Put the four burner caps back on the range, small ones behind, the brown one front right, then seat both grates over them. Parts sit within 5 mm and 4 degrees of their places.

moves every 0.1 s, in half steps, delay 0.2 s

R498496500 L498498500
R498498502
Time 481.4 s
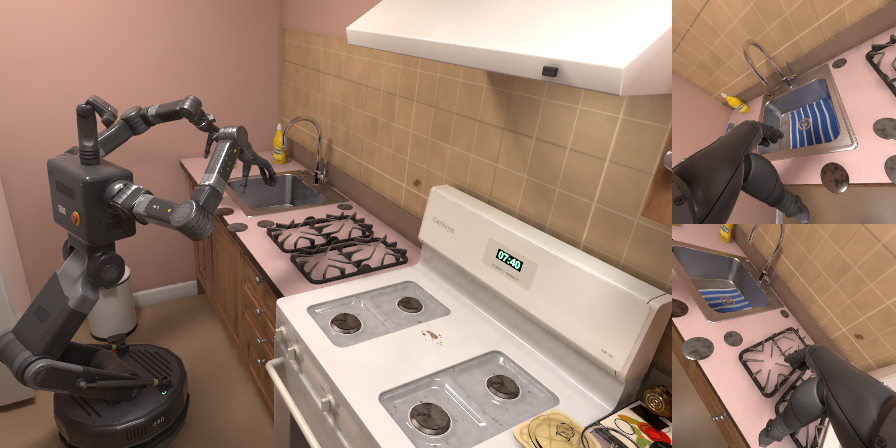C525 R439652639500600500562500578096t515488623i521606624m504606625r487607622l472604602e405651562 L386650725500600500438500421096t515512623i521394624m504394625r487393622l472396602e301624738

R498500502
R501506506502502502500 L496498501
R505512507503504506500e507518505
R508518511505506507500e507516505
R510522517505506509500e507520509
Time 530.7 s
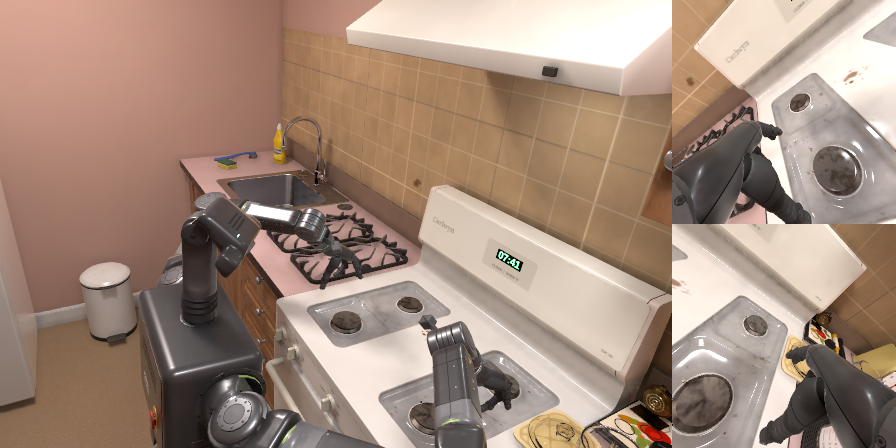C525 R582688435502600502592498540096t515490623i522613621m504615624r490542611l472592608e544645348 L515688550500600499417500444096t516518621i522388622m504385624r489458611l472406607e420646565

hold
R498498500500500500500
hold
hold
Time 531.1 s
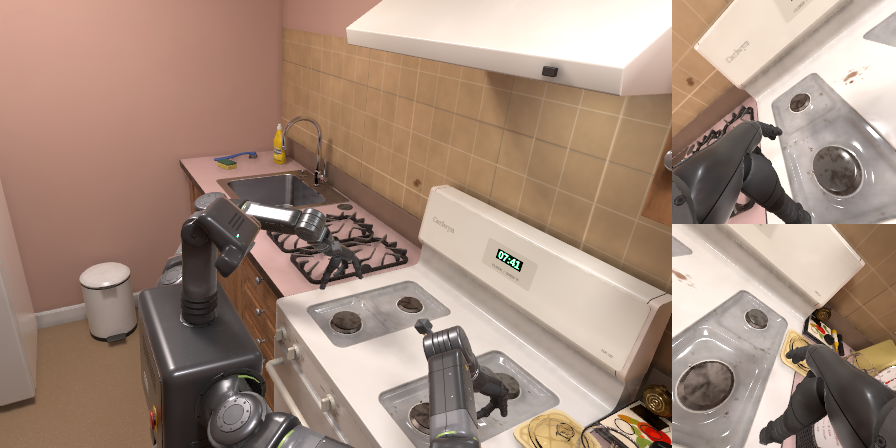C525 R580688431500600501591500541096t515490623i522613621m504615624r490542611l472592608e541646343 L515688550500600499417500444096t516518621i522388622m504385624r489458611l472406607e420646565

hold
L498498500
hold
hold
L498498500
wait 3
Lt514501500i500504502m500512502r499489507l500505502
Lt513511495r500489507
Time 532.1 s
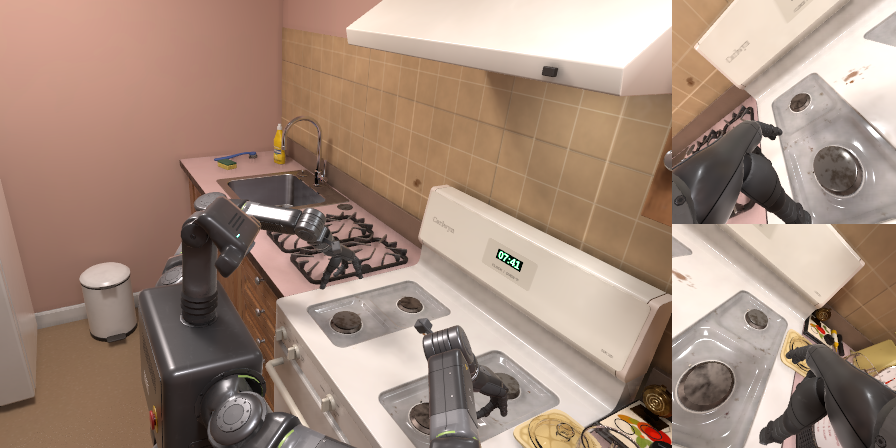C525 R580688431500600501591500541096t515490623i522613621m504615624r490542611l472592608e541646343 L515688550500600499417500444096t516518621i522388622m504385624r489458611l472406607e420646565

Lt513512493m500510501r500489506
Lt514510493m500506500r500488505l500501500
Lt512504495m500504499r500488505
Lt510502497r500487504l500498499
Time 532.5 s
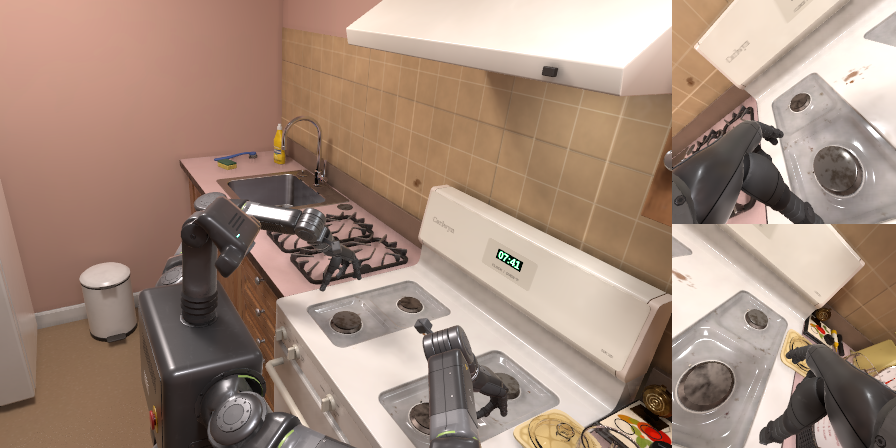C525 R580688431500600501591500541096t515490623i522613621m504615624r490542611l472592608e541646343 L515688550500600499417500444096t529527617i522393624m504397626r489447618l472411609e420646565

Lt515501495r500487503
Lt516500495r499488502
Lt514500495r499489501
Lt513499494r499490500
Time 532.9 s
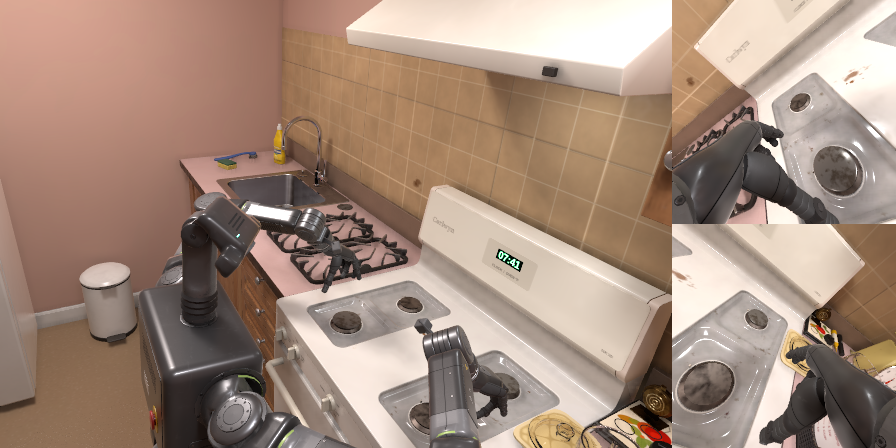C525 R580688431500600501591500541096t515490623i522613621m504615624r490542611l472592608e541646343 L515688550500600499417500444096t545530612i522393624m504401625r489431623l473414610e420646565

Lt513499494r500491499l499496499
Lt511499494r500491499
Lt508499495r500491498
Lt509499494r499491498l500500499 B500501500
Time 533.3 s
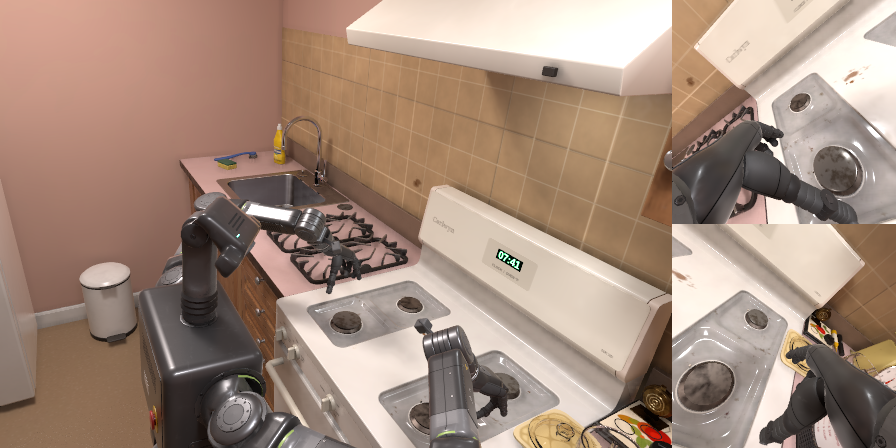C525 R580688431500600501591500541096t515490623i522613621m504615624r490542611l472592608e541646343 L515688550500600499417500444096t567528604i522393624m504401625r488415624l473412609e420646565

Ll500501500 B499504499
Lt505499497 B498508497
Lt506499497r500499500l500501501 B496512496
Lt506499496l500500501 B495516494
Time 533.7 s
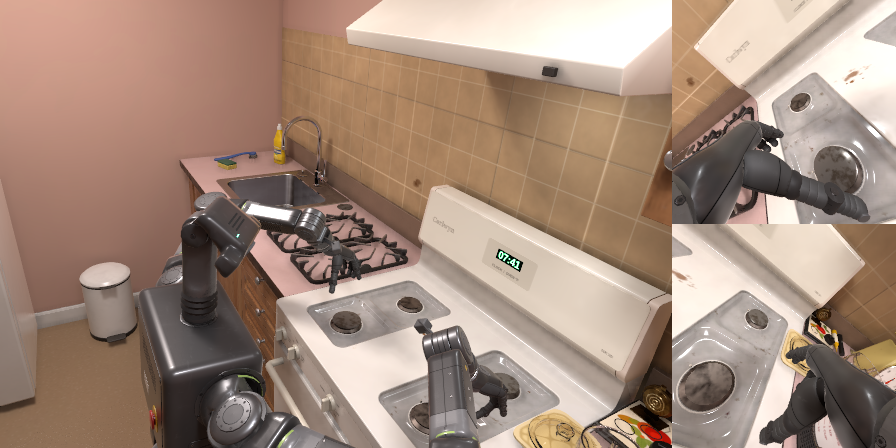C525 R579688432500600501591500540096t515490623i522613621m504615624r490542611l472592608e541646344 L514688550500600500417500445096t577527597i522393624m504401625r487406622l472411609e419646566

Lt507500494 B494520493
Lt509501490 B493525492
Lt510498490l500498499 B492529491
Lt510497490 B490533489
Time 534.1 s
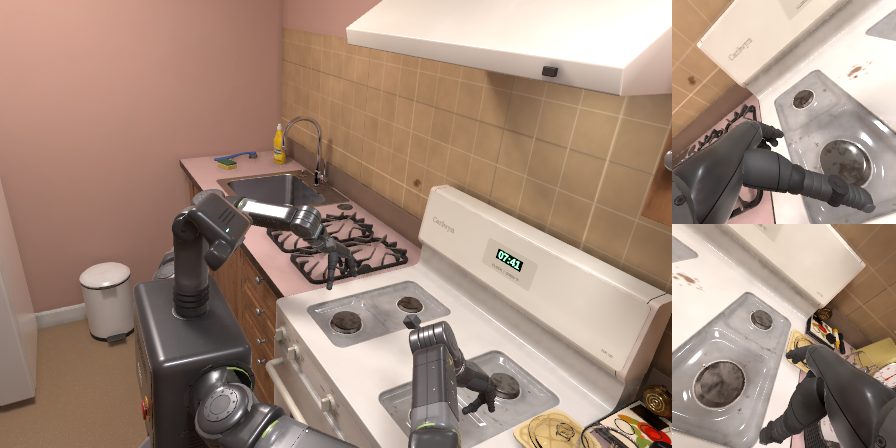C525 R573688435500600501592500539096t515490623i522613621m504615624r490542611l472592608e534646347 L511688555500600500416500446096t586524593i522393624m504401625r487405622l473412610e417646571

Lt508497492 B489535487
Lt506498494l499496499 B489539486
Lt506497494 B488543486
L498500502t507497491l499497499 B487546485
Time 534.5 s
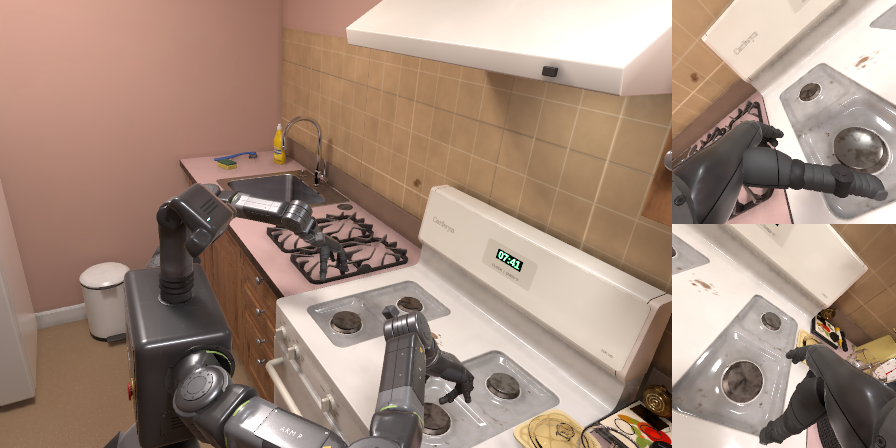C525 R562688441500600501594500535096t515490623i522613621m504615624r490542611l472592608e521646354 L504688563500600499414500449096t598521581i522393624m504401625r487405622l473413610e411646582

Lt508497488l500500499 B486549483
Lt508496488l500501500 B485553482
Lt507495489 B484555481
Lt506495488l500501501 B484558480
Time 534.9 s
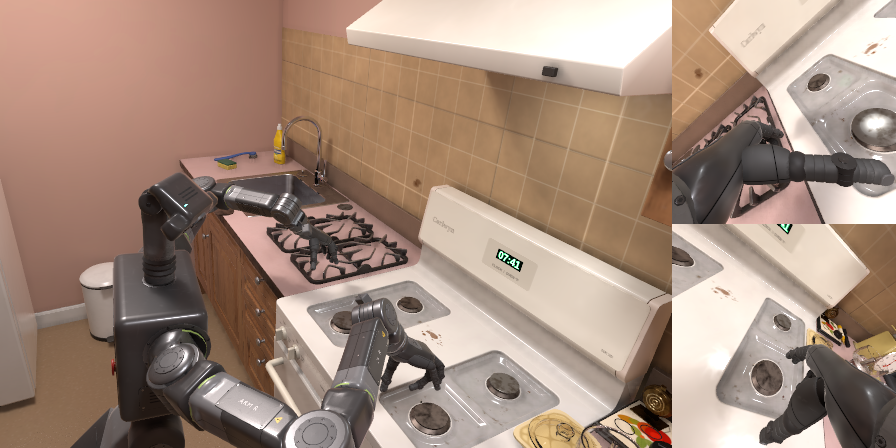C525 R548688450500600501595500531096t515490623i522613621m504615624r490542611l472592608e503646365 L496688575500600500412500453096t607516570i522393624m504401625r487405622l472411609e404646598

Lt506496487l501500500 B483561479
Lt504496490 B483562479
Lt503497492 B482563479
Lt503497490l499500500 B482566478
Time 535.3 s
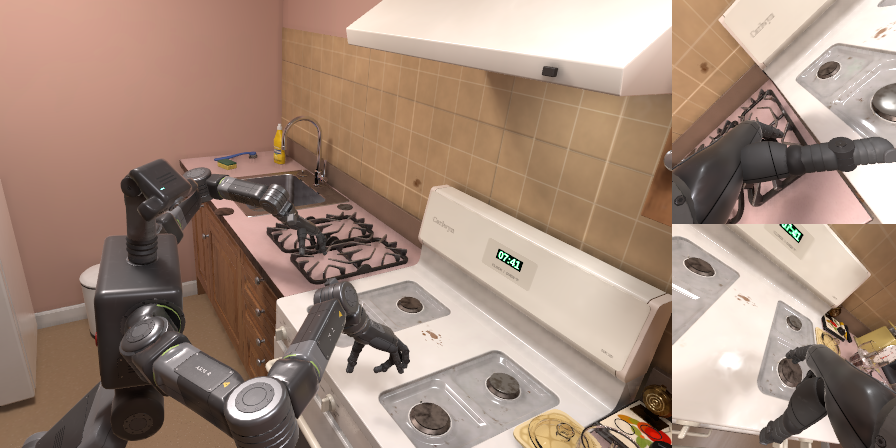C525 R530688463500600501597500525096t515490623i522613621m504615624r490542611l472592608e481646381 L486688591500600500409500459095t616507555i522393624m504401625r487405622l474410609e396646619

B481567477
R498498502 Lt503496492 B481568477
Lt502495491 B481570476
Lt502496489 B481570476
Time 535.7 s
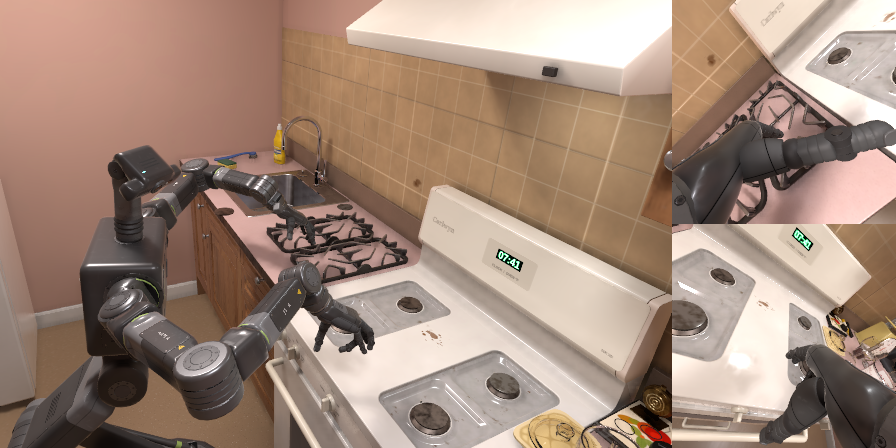C525 R511688479500600501598500518096t515490623i522613621m504615624r490542611l472592608e457646399 L476688610500600499406500465092t620504544i522393624m504401625r487405622l472411609e388646643

B480570476
B480572476
B480572476
Lt500500499 B480572476
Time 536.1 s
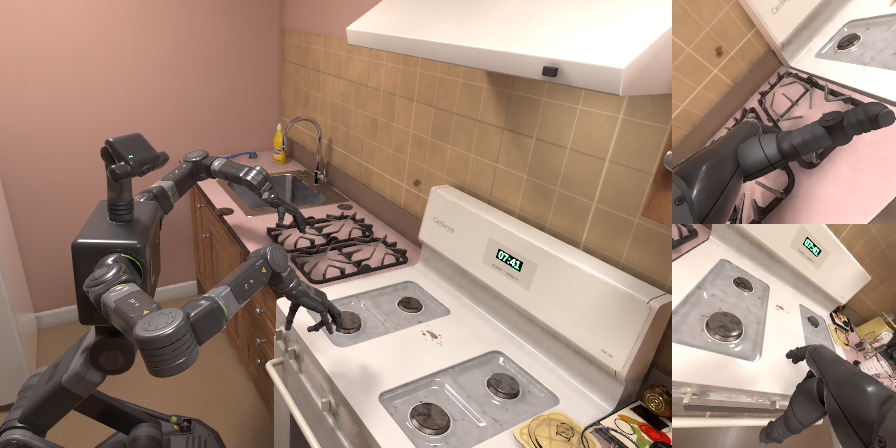C525 R493688497500600501599500511096t515490623i522613621m504615624r490542611l472592608e432646422 L467688630500600499404500472086t622498533i522393624m504401625r487405622l472411609e382646670

B481571476
B481569476
B481569476
B481568477
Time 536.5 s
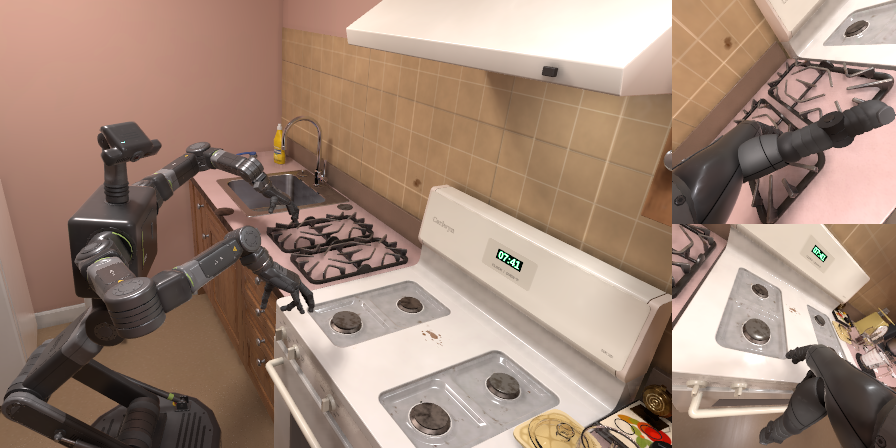C525 R475688517501600500600499504096t515490623i522613621m504615624r490542611l472592608e409646446 L459688651500600499402500479086t622498532i522393624m504401625r487405622l472411609e377646697

B482566478
B482564478
B482563479
B483560480
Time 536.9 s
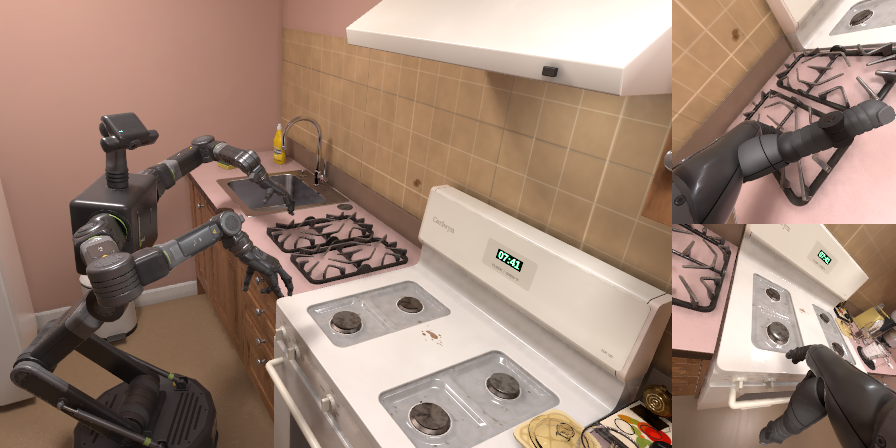C525 R460688536501600500600499497096t515490623i522613621m504615624r490542611l472592608e389646470 L453688672500600499401500486086t622498532i522393624m504401625r487405622l472411609e375646723

B484558480
B485556481
B485552482
B486550483
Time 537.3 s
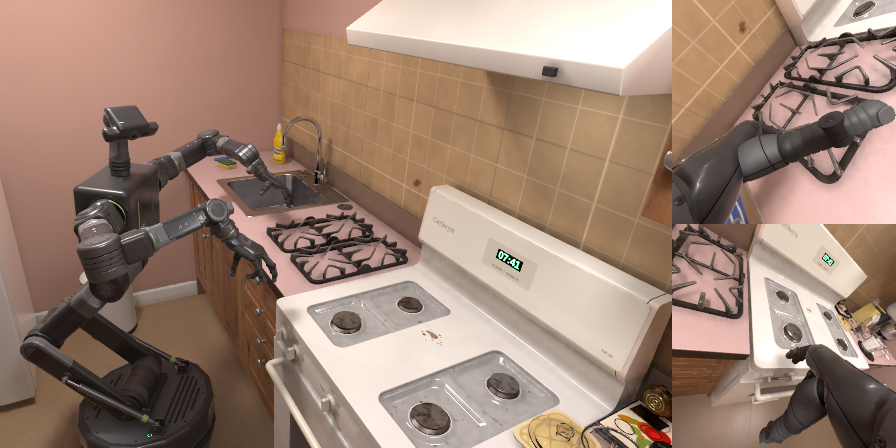C525 R447688554501600500600499490096t515490623i522613621m504615624r490542611l472592608e373646494 L449688690500600499400500493086t622498532i522393624m504401625r487405622l472411609e374646747

B487545484
B488543486
B489539487
B490536488
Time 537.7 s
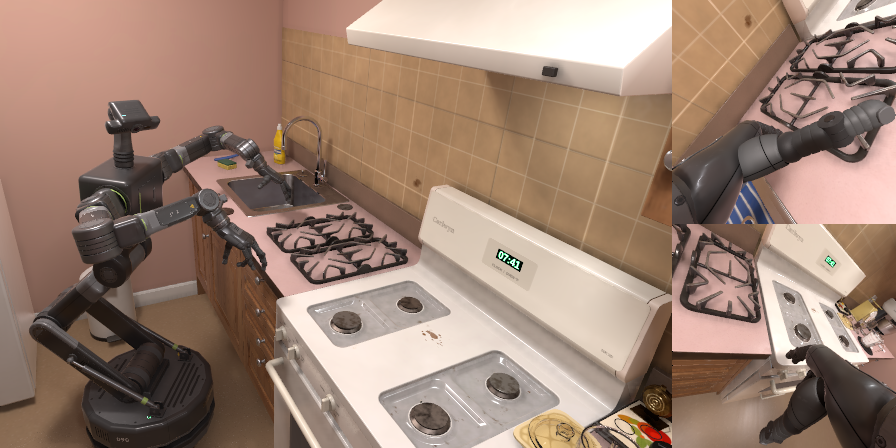C525 R438688570501600500599499485096t515490623i522613621m504615624r490542611l472592608e360646513 L447688705500600499400500498086t622498532i522393624m504401625r487405622l472410609e375646766

B490532489
B491528490
B493525491
B494520493
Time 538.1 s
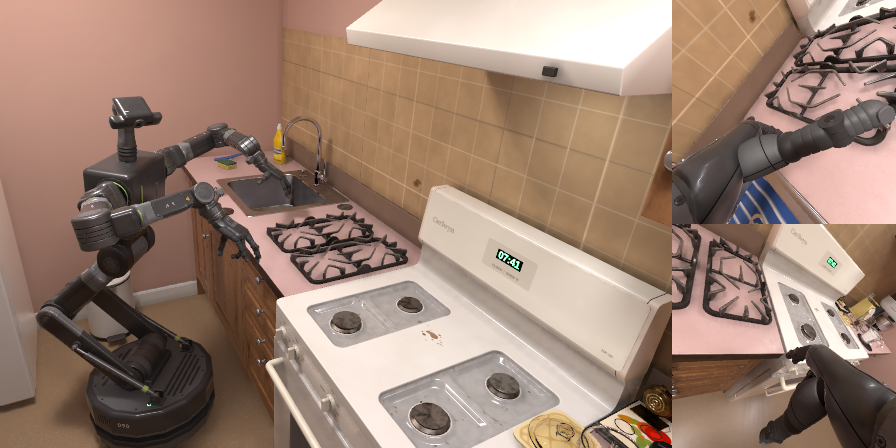C525 R432688581501600500598500482096t515490623i522613621m504615624r490542611l472592608e352646528 L446688716500600499400500501086t622498532i522393624m504401625r487405622l472411609e376646780

B495516495
B497512496
B498508497
hold
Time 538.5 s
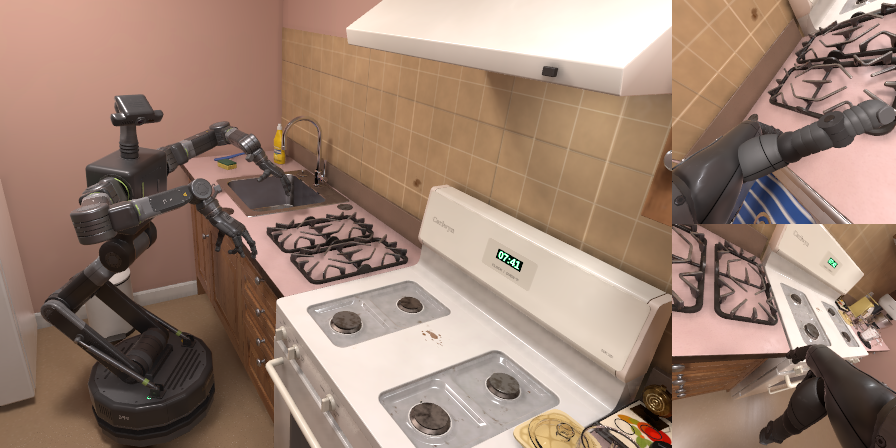C525 R429688588501600500598499480096t515490623i522613621m504615624r490542611l472592608e347646537 L445688722500600499400500503086t622498532i522393624m504401625r487405622l472411609e377646788

hold
hold
Ll500499500
Ll500499500
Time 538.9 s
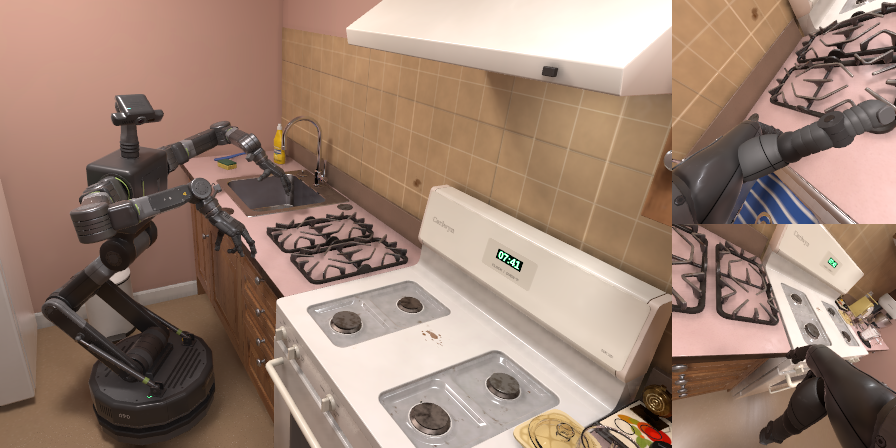C525 R429688588501600500598500480096t515490623i522613621m504615624r490542611l472592608e346646539 L445688723500600499400500503086t622498532i522393624m504401625r487405622l472411609e377646790

hold
hold
hold
L518500510501498496500
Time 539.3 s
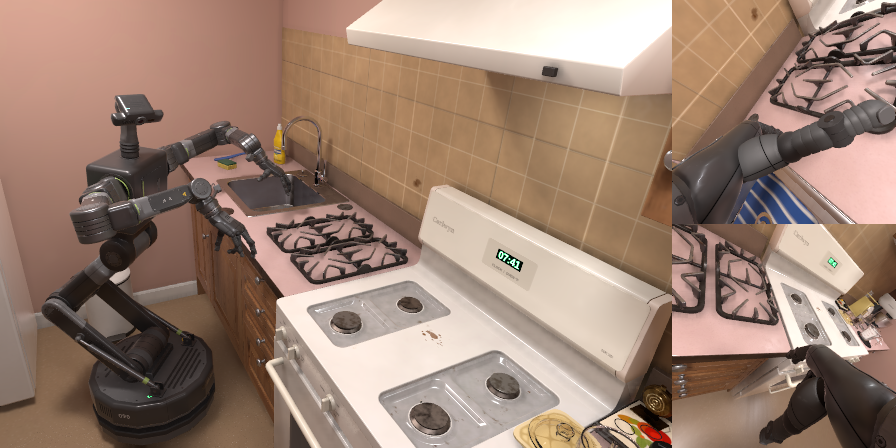C525 R429688588501600500598500480096t515490623i522613621m504615624r490542611l472592608e346646539 L445688723500600500400500503086t622498532i522393624m504401625r487405622l472411609e377646790

L541502520501496494500
L565504533503496490500
L581504541502494488500
L589506544502494486500
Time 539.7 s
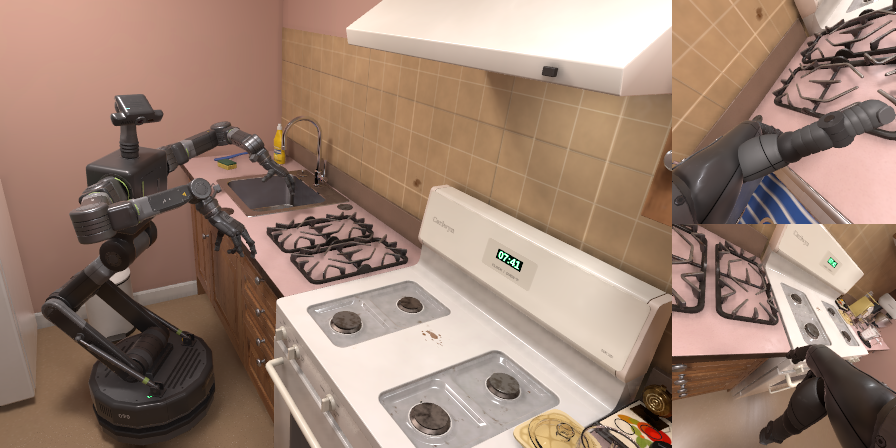C525 R429688588501600500598500480096t515490623i522613621m504615624r490542611l472592608e346646539 L451689725503600500400503502086t622498532i522393624m504401625r487405622l472411609e378646790

L593506545504492485500e520504485
L593506545504492483500e524502483
L591504546504492483500e523504479
L593506545504494483500
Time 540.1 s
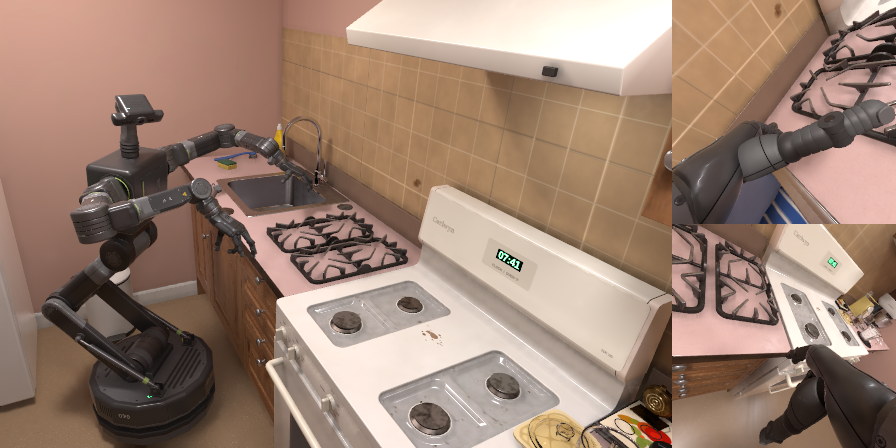C525 R429688588501600500598500480096t515490623i522613621m504615624r490542611l472592608e346646539 L471690735512599503401512497086t622498532i522393624m504401625r487405622l472411609e382648787

L593506545504494483500
L593506545504492483500
L593506545504492483500
L593504545504492483500e540512454
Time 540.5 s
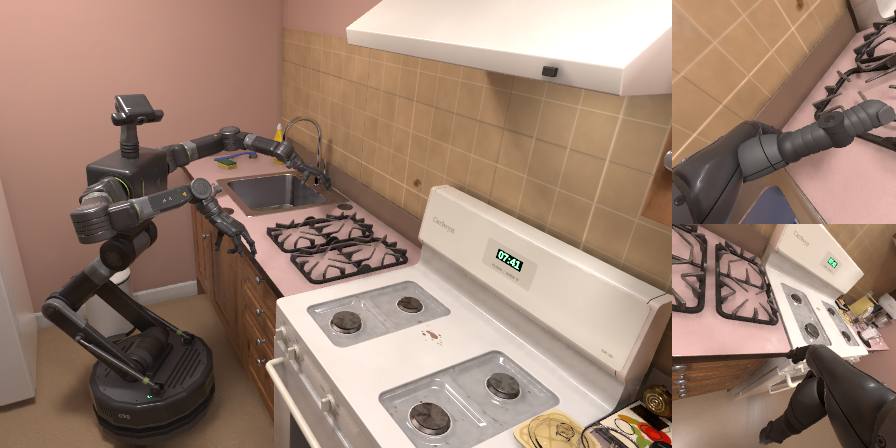C525 R429688588501600500598499480096t515490623i522613621m504615624r490542611l472592608e346646539 L491692744522597506403522493086t622498532i522393624m504401625r487405622l472411609e388649782

L591506546504494483500e543514447
L580516539504494485500e543520444
L565530531502494488500
L539534517
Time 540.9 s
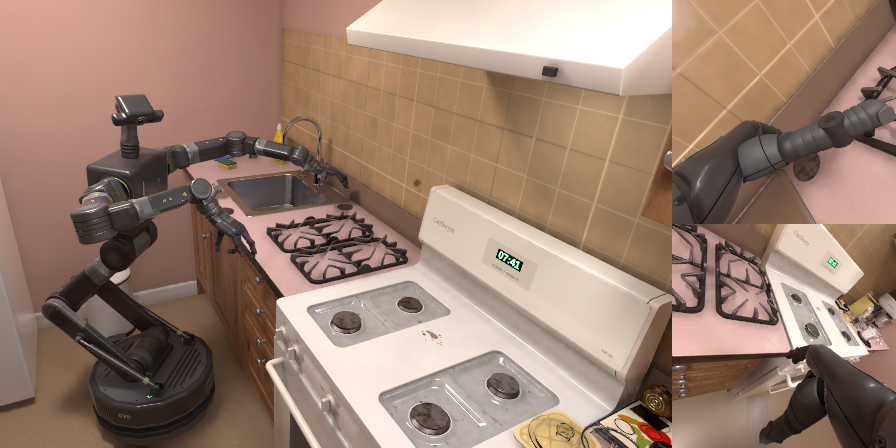C525 R429688588501600500598500480096t515490623i522613621m504615624r490542611l472592608e346646539 L511694753531595509406532489086t622498532i522393624m504401625r487405622l472411609e397652772

L513534506
L500520502501500496500
hold
hold
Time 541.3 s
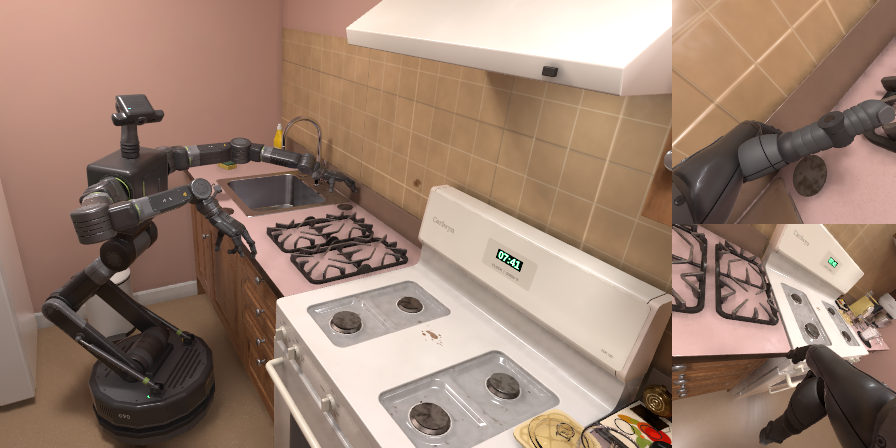C525 R429688588500600500598500480096t515490623i522613621m504615624r490542611l472592608e346646539 L519701756535593511408536487086t622498532i522393624m504401625r487405622l472411609e402658764

L498498498
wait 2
L498518498
L498538498
L498552498498500500500
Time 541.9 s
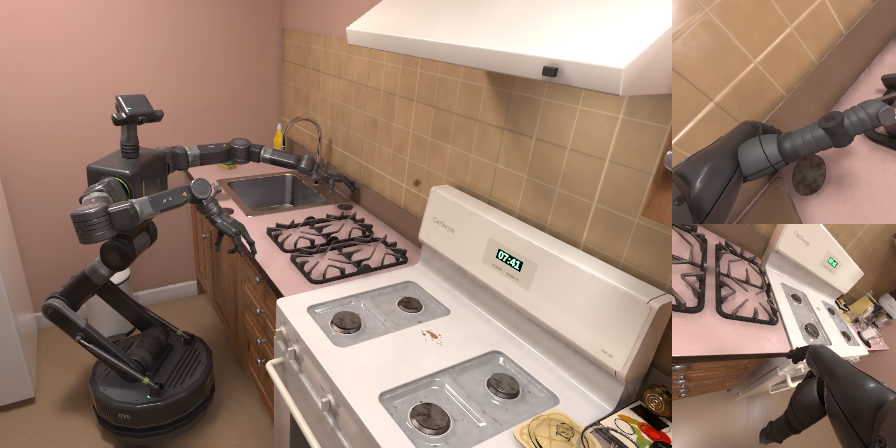C525 R429688588501600500598500480096t515490623i522613621m504615624r490542611l472592608e346646539 L519702757536593511408537487086t622498532i522393624m504401625r487405622l472411609e402658765

L498550500
L496540501
L496528501
L498518500
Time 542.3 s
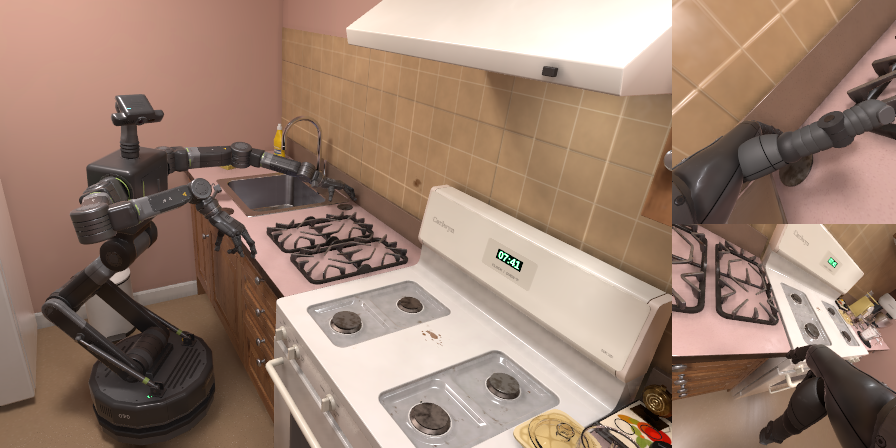C525 R429688588501600500598500480096t515490623i522613621m504615624r490542611l472592608e346646539 L519711756536593510408537487086t622498532i522393624m504401625r487405622l472411609e402663763

L496514499
L489508495
L481502491500500502500
L469498484499500504500m501503501e485488524
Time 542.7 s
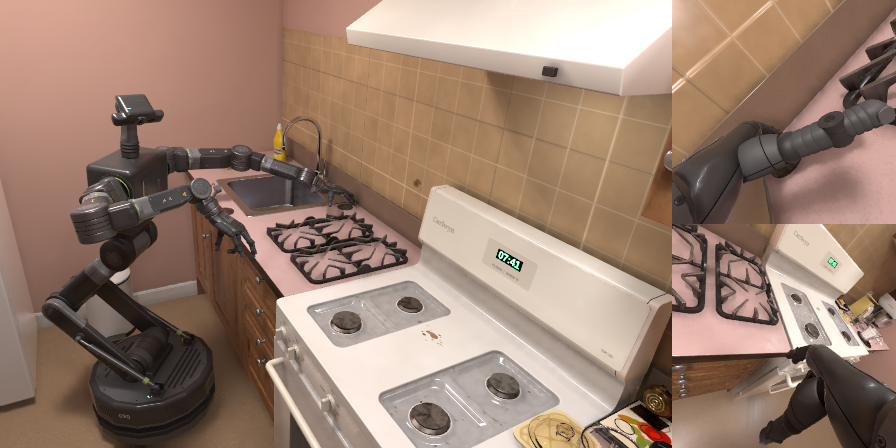C525 R429688588501600500598500480096t515490623i522613621m504615624r490542611l472592608e346646539 L518717756536593510408537487086t622498532i522393624m504401625r487405622l472411609e402666763

L458496478497500505500m502507502e482482531
L454496476497500505500m502510502
L452498474499500506500m502511501
L452498474499500506500m500510500
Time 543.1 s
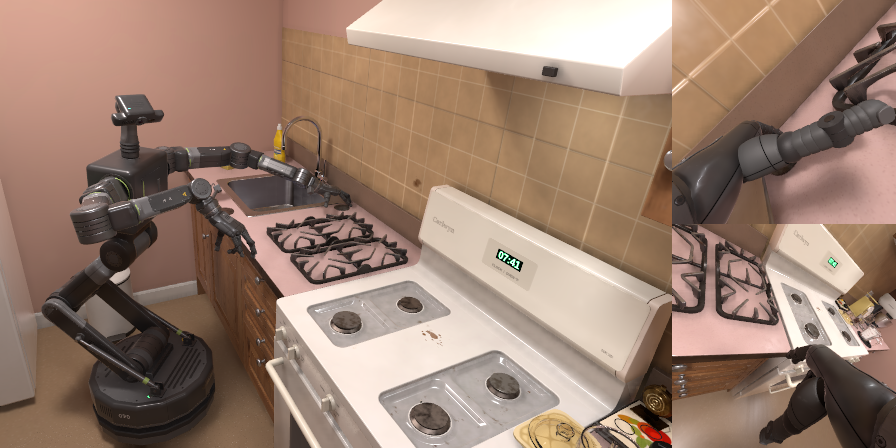C525 R429688588501600500598500480096t515490623i522613621m504615624r490542611l472592608e346646539 L513717753534593510408535486087t622498532i522393624m504399625r487405622l472411609e400664768

L454500474497500506500
L454498474m498502499
L452498474497500505500m497496499
L452498474497500506500m497491498
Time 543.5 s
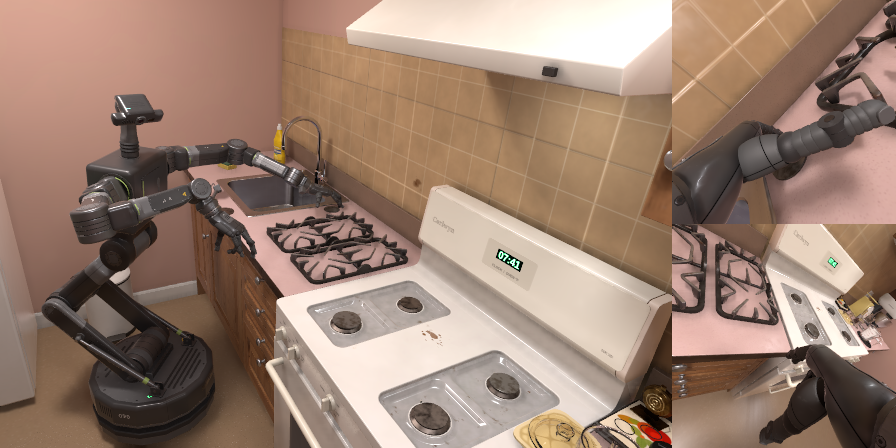C525 R429688588501600500598500480096t515490623i522613621m504615624r490542611l472592608e346646539 L503716748532594509407533486083t622498532i522393624m505407626r487405622l472411609e395662774

L452496474497500506500m499488498
L454494474m501489499
L454494476499500504500i500498499m503498500e488488514
L456496476497500506500i500497498m502505501
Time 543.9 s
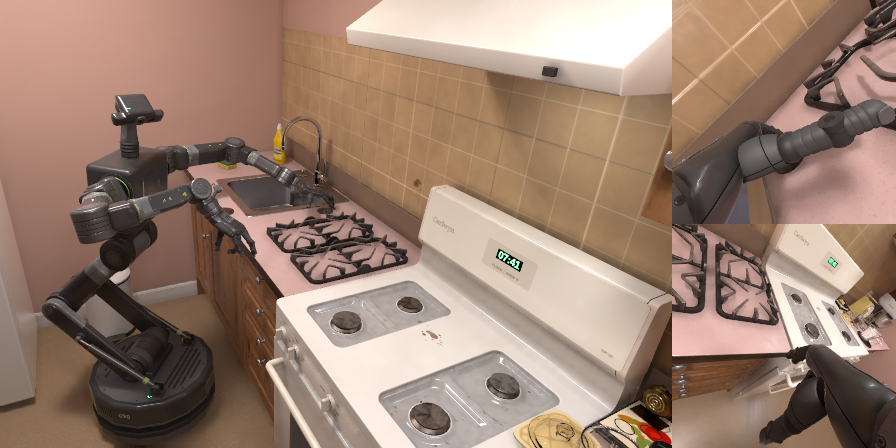C525 R429688588500600500598500480096t515490623i522613621m504615624r490542611l472592608e346646539 L494716742529596507406529485087t622498532i522393624m502398624r487405622l472411609e391662779

L454496474i500498499m501508501
L452496474497502505500m500509502
L454498474497502505500m500511502
L454498476497500506500m500511502
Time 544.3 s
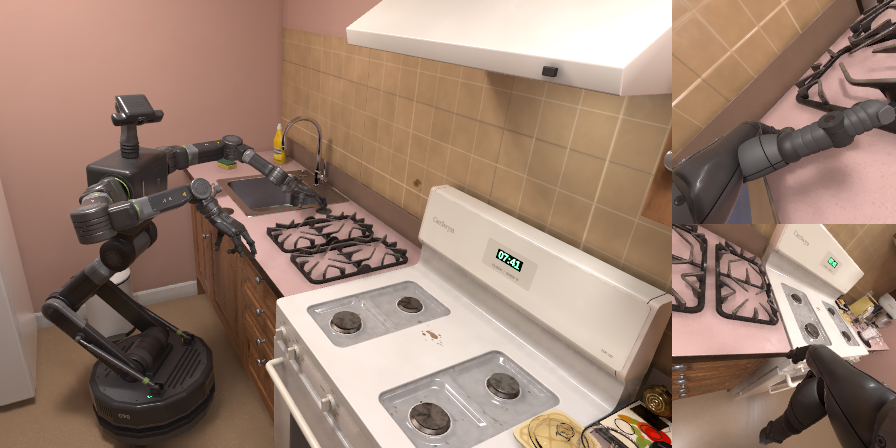C525 R429688588501600500598500480096t515490623i522613621m504615624r490542611l472592608e346646539 L484715737526596506405527485088t622498532i522394624m504396624r487405622l472411609e389660782

L454500474m500512501
L452502474499500506500m501511501
L454498474497500506500m501500500
L452498474497500506500m501493499
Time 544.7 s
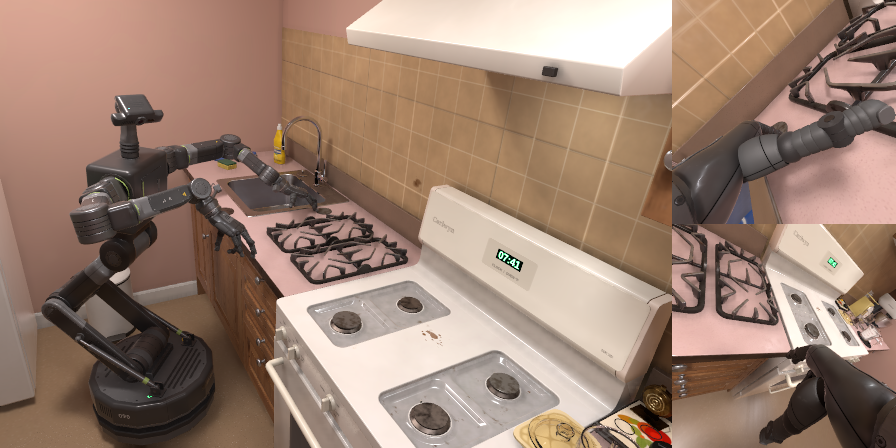C525 R429688588501600500598500480096t515490623i522613621m504615624r490542611l472592608e346646539 L475715732524597504404524484082t622498532i522394624m504406626r487405622l472411609e386660784

L452498474497500506500m500489498e495492505
L454496476m499488498e496490503
L456494476499500504500m499493499
L454496474497500505500m500502501
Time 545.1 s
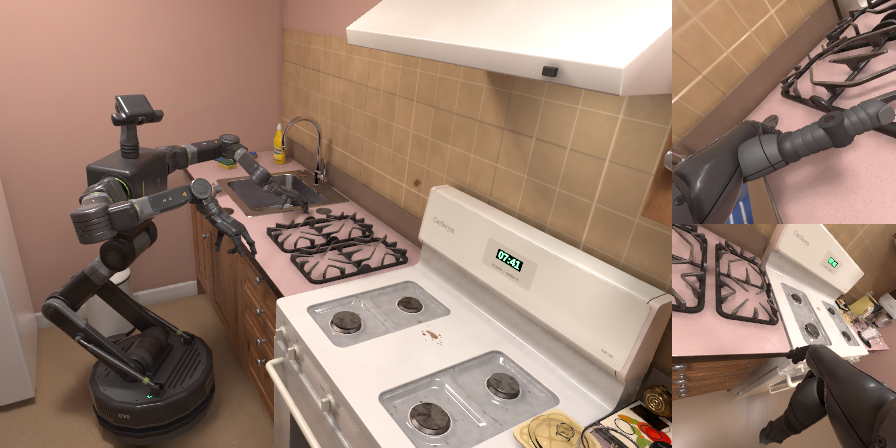C525 R429688588500600500598500480096t515490623i522613621m504615624r490542611l472592608e346646539 L465715727520598502403520484085t622498532i522394624m505401625r487405622l472411609e385659786

L454496474497500505500m500506501
L452496476499500504500m500506501
L454496476499500504500
L454494474497500505500
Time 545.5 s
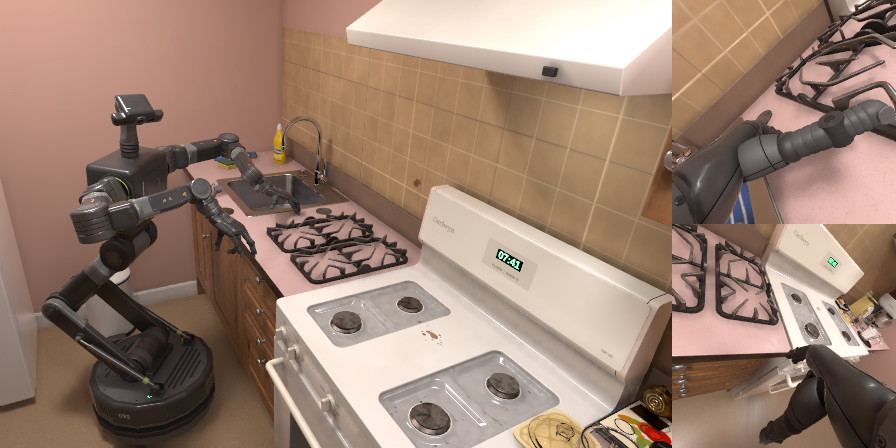C525 R429688588500600500598500480096t515490623i522613621m504615624r490542611l472592608e346646539 L455714721518598500403518484087t622498532i522394624m504398625r487405622l472411609e384659786

L454494474497502505500
L454496474499502504500
L454498476e509492491
L454498474
